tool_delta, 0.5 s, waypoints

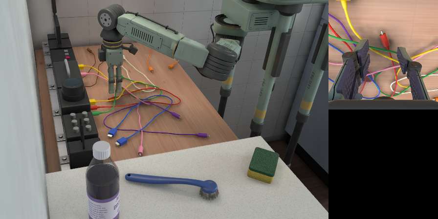R -137 642 1091, 0 100 0, -34 0 94, 47. Base. Camera 714, 4 56 83, 100 -7 0

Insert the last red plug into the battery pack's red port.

R508498501500500498500 B500500500
